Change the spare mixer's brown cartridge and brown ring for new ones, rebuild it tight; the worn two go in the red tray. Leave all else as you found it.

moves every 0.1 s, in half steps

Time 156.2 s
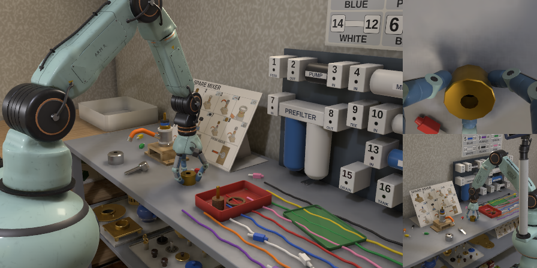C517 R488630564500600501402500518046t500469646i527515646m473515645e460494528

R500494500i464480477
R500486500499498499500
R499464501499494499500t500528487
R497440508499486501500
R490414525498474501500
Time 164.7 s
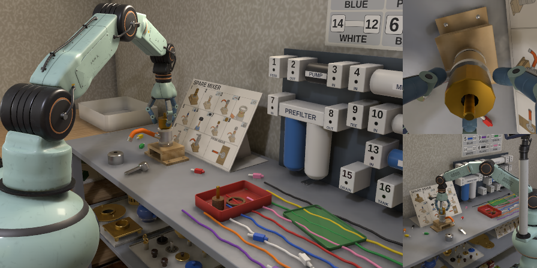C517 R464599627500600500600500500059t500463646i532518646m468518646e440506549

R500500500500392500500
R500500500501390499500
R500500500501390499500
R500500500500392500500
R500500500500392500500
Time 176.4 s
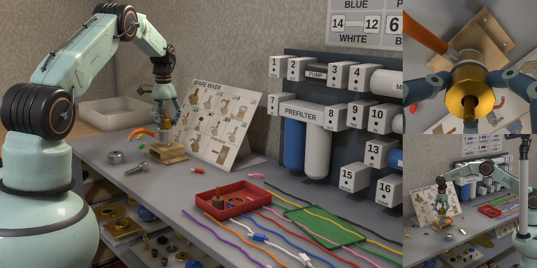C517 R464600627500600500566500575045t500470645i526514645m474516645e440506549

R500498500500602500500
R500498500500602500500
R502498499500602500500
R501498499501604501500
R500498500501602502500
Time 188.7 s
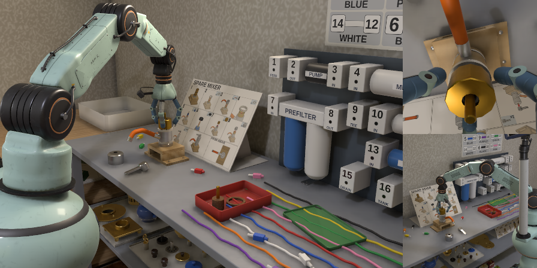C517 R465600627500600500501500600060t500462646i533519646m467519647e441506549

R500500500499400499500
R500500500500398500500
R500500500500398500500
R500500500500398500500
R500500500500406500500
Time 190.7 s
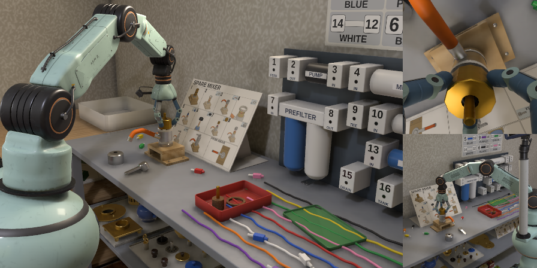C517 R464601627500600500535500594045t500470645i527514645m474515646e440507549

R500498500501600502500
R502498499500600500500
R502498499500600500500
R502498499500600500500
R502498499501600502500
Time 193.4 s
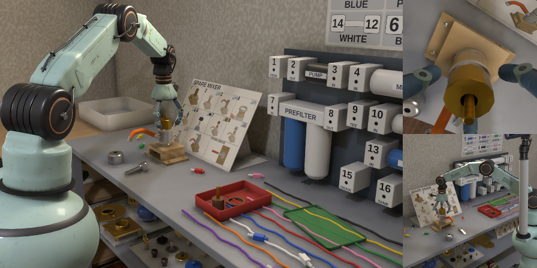C517 R465600627500600500559500419072t500456646i538522646m462522646e440507549

R500456500
R499446501
R499442501
R496438498500498500500
R488436495500494500500
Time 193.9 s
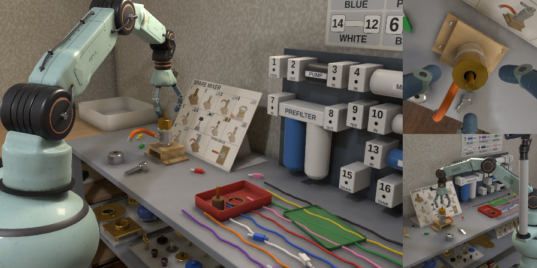C517 R464586627500600500560500420072t500456646i538522646m462522646e439501546

R465448491500490500500
R443470484500488500500
R421502477500484500500
R403530471498480501500
R397554471498476501500
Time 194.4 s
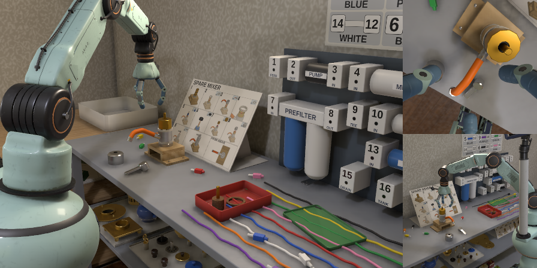C517 R447581622500600500570500429072t500456646i538522646m462522646e431491540

R401570473500474500500
R414582475500476500500
R422590478498476501500
R433598482499478501500
R447600485500482500500
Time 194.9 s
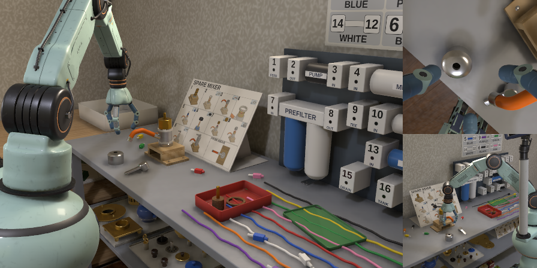C517 R423605615500600499585499447072t500456646i538522646m462522646e423492544

R467584489501486501500
R485560495501490501500
R496532498
R499510499
hold
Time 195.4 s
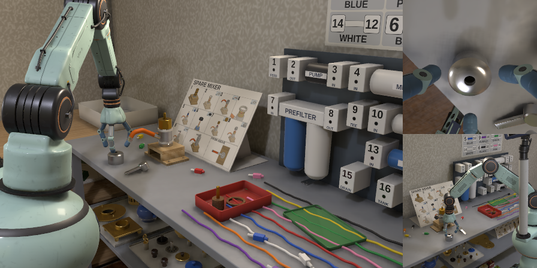C517 R419619613500600500588500453072t500456646i538522646m462522646e421498549

hold
R501518501
R500536500
R500544500
R500542500
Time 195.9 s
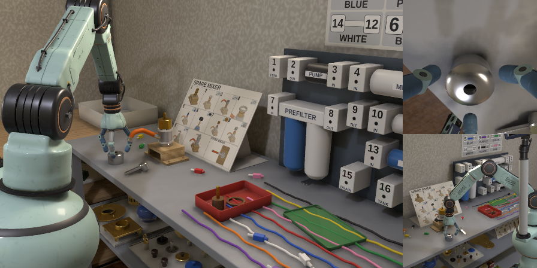C517 R419625613500600500588500453072t500456646i538522646m462522646e421502551

R501534499
R501524499
R500512500
hold
R499500499
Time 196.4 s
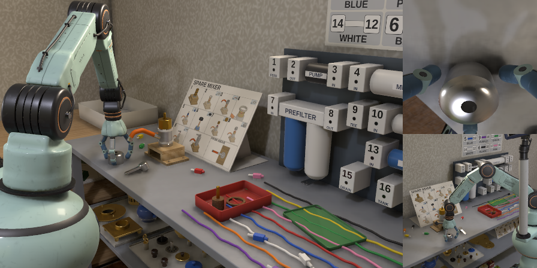C517 R419631613500600500588500453072t500456646i538522646m462522646e421505553

hold
R500500500t500506500i495497500m505497500
Rt500512500i490494500m510494500
Rm510494500
Rt500503499i496497499m504497499
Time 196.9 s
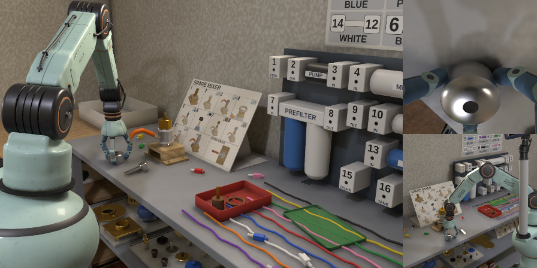C517 R419631613500600500588500453056t500465647i531518647m469519647e421505553

Rt500506498i491494497m509494497
Rt500512497i484491495m515491495
Rt500513497i484491495m516491495
R500494500
R500486500500498500500t500512496
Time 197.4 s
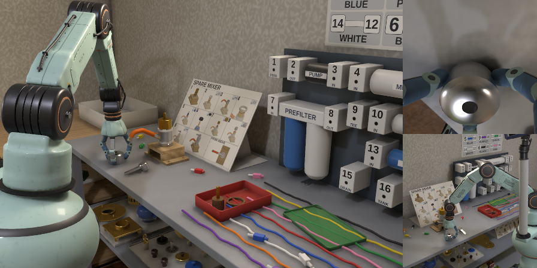C517 R419630613500600500588500453054t500466646i530517646m470518646e421505553

R500464500500490500500
R500440500500478500500
R504420502500462500500
R507410502500450500500
R510412502500444500500
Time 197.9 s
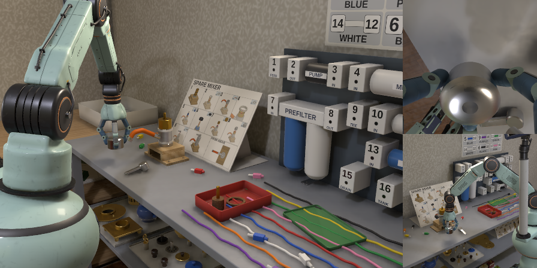C517 R420613613500600500598500479054t500466646i530517646m470518646e421495546

R512420505500442500500
R517426507500442500500
R518430505499442499500
R524434506499444499500
R528438507500444500500
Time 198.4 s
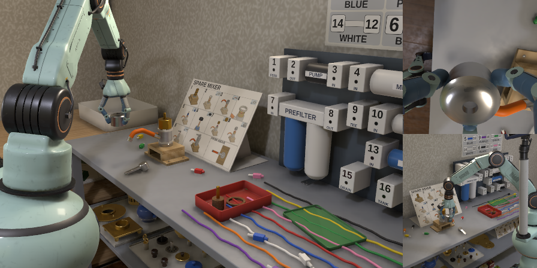C517 R424592615500600500594500534054t500466646i530517646m470518646e423487539

R532440509500442500500
R537444512499442499500
R544452514499444499500
R551458516500444500500
R557466516500442500500
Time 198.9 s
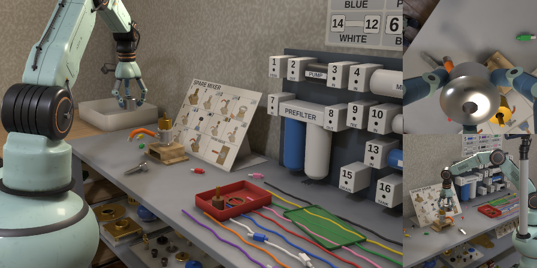C517 R435578618500600500562500578054t500466646i530517646m470518646e427485537

R564474518500442500500
R570488521500442500500
R574500523500442497500
R576514523500444497500
R578528522500446500500
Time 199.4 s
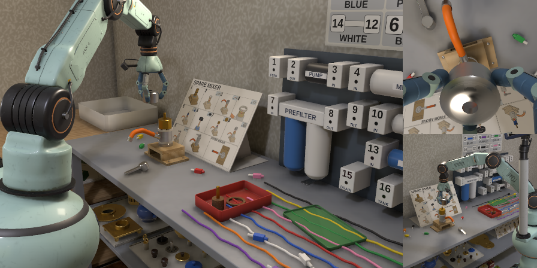C517 R455576624500600500512500599054t500466646i530517646m470518646e434493542

R561538518500456500500
R540538512502470499500
R518522505501484499500
hold
hold
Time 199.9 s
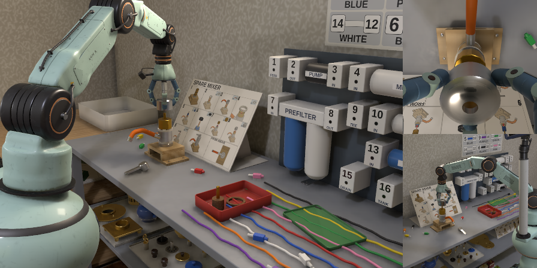C517 R465583627499600500487500599054t500466646i530517646m470518646e439501546

R498512501
R498524501499500498500
R499536501
R499538501
R500530500
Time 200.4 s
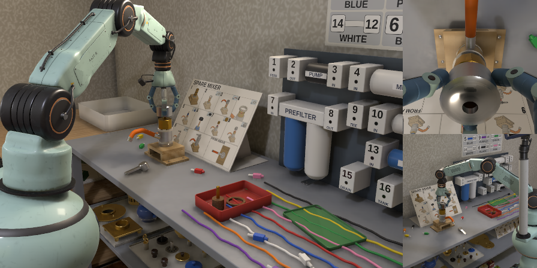C517 R464590627500600499487501599054t500466646i530517646m470518646e440503547

R500520500
R500516500
R500518500
R501520499
R500524500
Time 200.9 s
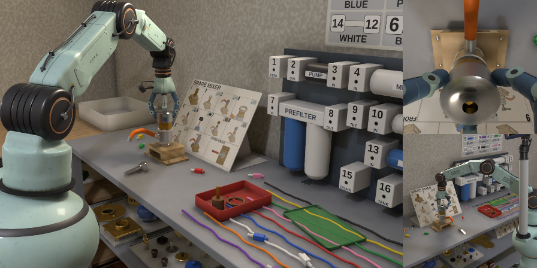C517 R464595627500600499487501599054t500466646i530517646m470518646e440505548

R500526500
R500526500
R500520500
R500512500
R500506500
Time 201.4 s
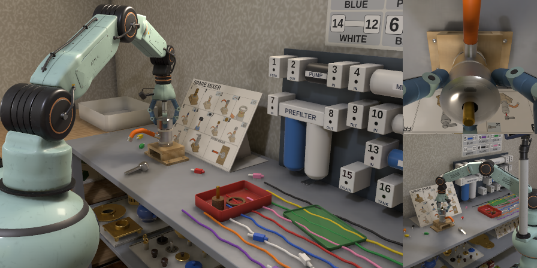C517 R464601627500600499487501599054t500466646i530517646m470518646e440507550

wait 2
Rt500506499i492495498m508495498
Rt500500501i499500500m500500501
Rt500498500i502501500m498501500
Rt500496500i503502500m497502500
Rt500495499i505503500m496502499
Rt500495500m496502500
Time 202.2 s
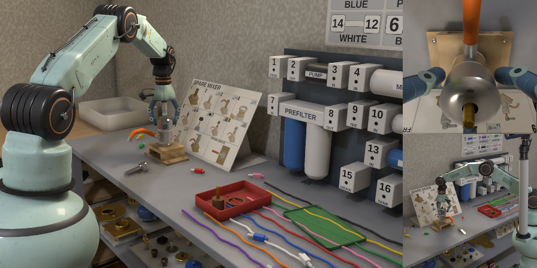C517 R464601627500600499487501599064t500460646i534520646m466520646e440507550

hold
hold
R500488500
R500466500
R500448500
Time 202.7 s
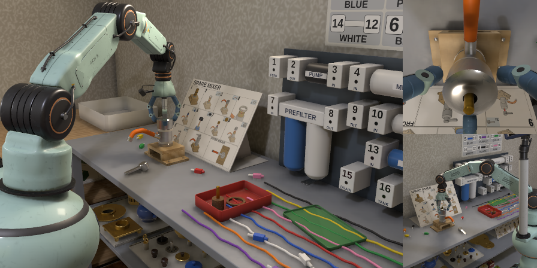C517 R464596627500600499487501599068t500458646i536521646m464521646e440506549

R500442500
R495438497
R485434489499500498500
R468428472500500494500
R445424453502500493500
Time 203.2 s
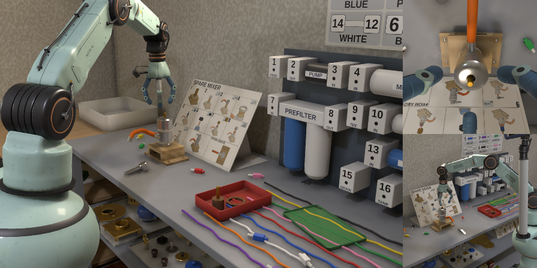C517 R459578623503600500488500599068t500458646i536521646m464521646e437495543

R428428436502502490500
R420440427501502489500
R418462423501500489500
R424490420501500489500
R437524425501500489500
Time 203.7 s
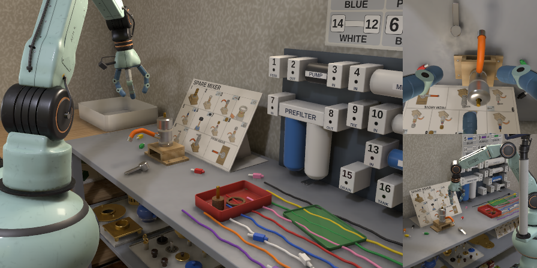C517 R439568602514599503488498599068t500458646i536521646m464521646e425473522

R454558436502500490500
R476586452502500490500
R496608466502500487500
R511620479502500487500
R522622489502500487500
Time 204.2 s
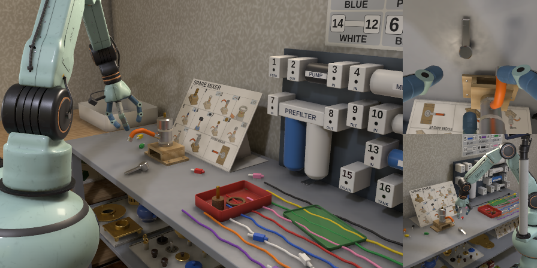C517 R436595592526597506488498599068t500458646i536521646m464521646e422474523

R529620496504500489500
R533618501504500489500
R531602502503500492500
R524576506503500495500
R515544505
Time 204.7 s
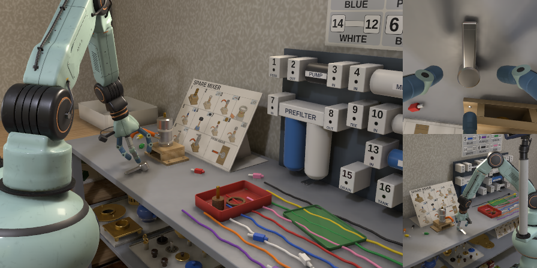C517 R443621592532594508487496599068t500458646i536521646m464521646e425488540

R508518501
R503502500502500499500
hold
hold
R504508502500500497500t500511500i491494500m510494500
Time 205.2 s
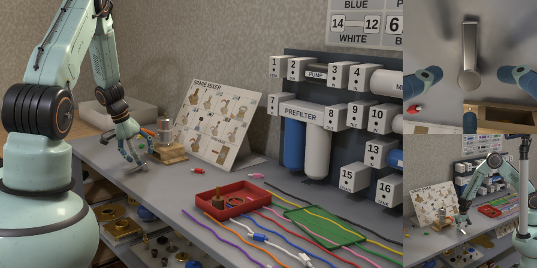C517 R445623592534594508487496599067t500459646i536521646m464521646e425490541

R507518502500502497500t500508499i491494498m510494498
R507522502500502497500t500503500i497498500m503498500
R510522502502500496500t500503501i497498501m503498501
R508520501502500496500t500511498i488493497m512493497
R506516500t500503500i497499500m503499500
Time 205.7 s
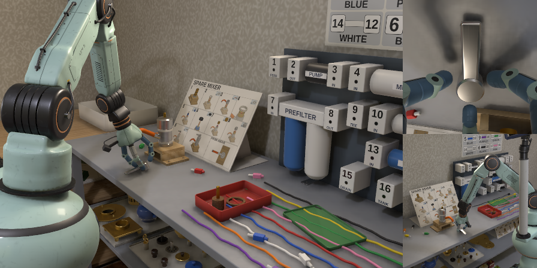C517 R447628593536593508488496599044t500470646i526515646m474515646e426494545

R504512502t500510497i488494496m512493496
R504510502t500496501i504503502m495503502
Rt500496501
Rm493504502
Ri504502501
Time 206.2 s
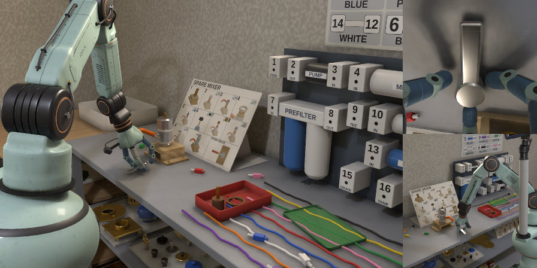C517 R448630593537593509488495599044t500469646i524515646m473515647e426496546

Ri504502501
Rt500505500i497498501m505497500
Rt500511500i491494501m510494500
Rt500511500m510494500
Rt500511500i491494500m510494500
Rt500502499i496497498m504498498
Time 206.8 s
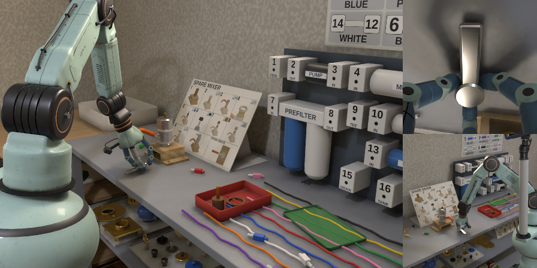C517 R447630593537593509488495599027t500479647i518511648m481511648e426496546

Rt500506496i491494494m509495494
Rt500510494i485491491m514492491
Rt500511494i485492491
R500498500t500511495
R497494500m513492493
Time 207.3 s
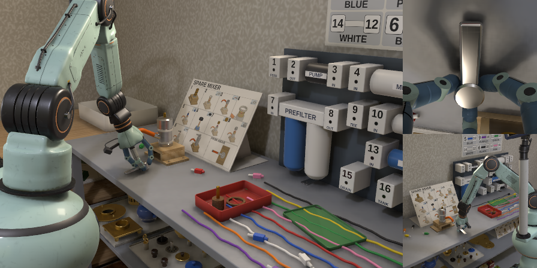C517 R448630593537593509488495599025t500479646i517510646m482510646e426496546

R494488500
R489470496t500511495i486491492
R480450496
R473430494500500503500
R471416494497500505500
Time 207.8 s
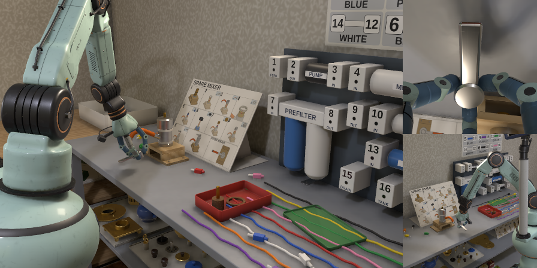C517 R443617592536593509488495599025t500479646i517510646m482510646e424488540

R472400501496500511500
R475384508495500515500
R486376520495500518500
R501380537496500520500
R526394557496500520500
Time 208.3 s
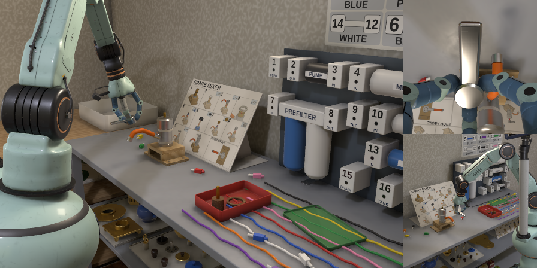C517 R439586598521598505488497599025t500479646i517510646m482510646e423474524

R549410574494500521500
R568440586493498519500
R581470591496498517500
R587502589498500515500
R583526579498500513500
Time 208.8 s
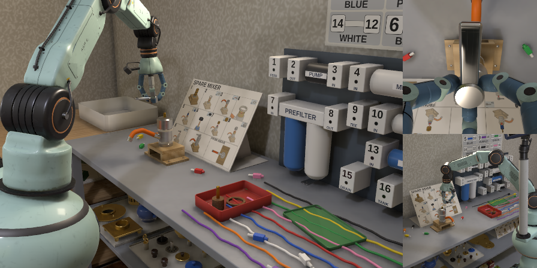C517 R458576621504600500488500599025t500479646i517510646m482510646e433487537

R562542558498500510500
R535544531500500506500
R515528511
hold
hold
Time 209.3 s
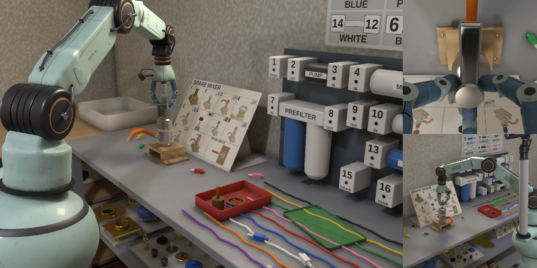C517 R465584627500600500488500599025t500479646i517510646m482510646e439501546

hold
R500512503498498501500
R498522504500496503500
R497524503
R499518501500498500500
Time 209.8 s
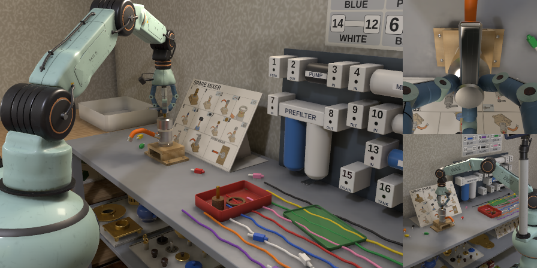C517 R464588627499600500486500599025t500479646i517510646m482510646e440503547

R500516500
R500516500t500512495i487491493
R500516500
R500512500
hold
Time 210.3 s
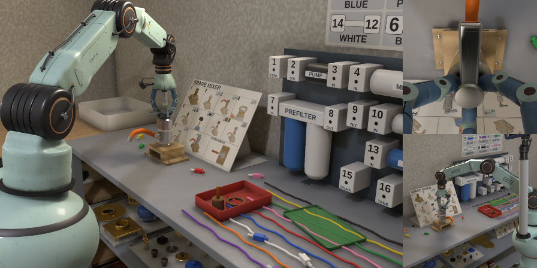C517 R464591627499600499486500599025t500478646i517510646m482510646e440504548

hold
R499502501t500509496i490493495m510494495
Rt500503499i497498499m503498499
Rt500499500i501501500m499501500
Rt500497500i503502500m498502500
Rt500495500i504502500m496502500
Rt500482500i516509500m484509500
Rt500477500i521513500m478513500
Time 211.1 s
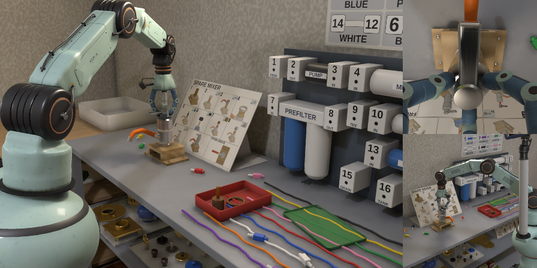C517 R464592627499600499486500599041t500469646i524513646m476513646e440504548

Rm483511500
Rt500492500i510506500m491506500
hold
R500496500
R500474500
